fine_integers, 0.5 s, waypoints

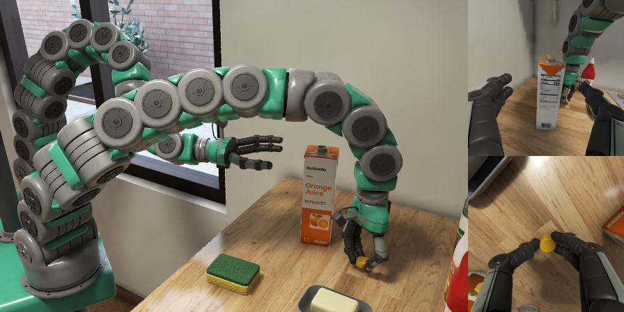R 608 -584 28, -1 0 -100, 6 100 0, 17, tips 0 -17 145, 12 16 146, -12 18 146. L 523 -354 199, 74 -67 4, -67 -74 2, 108, tips 0 64 146, 12 -61 147, -12 -62 147. Camera 69 -1089 578, 40 82 -41, 89 -45 -2
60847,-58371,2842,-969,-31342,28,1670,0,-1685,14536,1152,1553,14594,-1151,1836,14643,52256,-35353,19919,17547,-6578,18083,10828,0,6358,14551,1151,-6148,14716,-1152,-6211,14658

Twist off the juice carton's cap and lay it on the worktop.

60905,-58319,1771,-894,-31452,204,90,0,-100,13851,1152,626,14272,-1151,422,14138,52201,-35215,20003,17531,-6557,18102,10810,0,6323,14558,1152,-6184,14709,-1152,-6209,14712
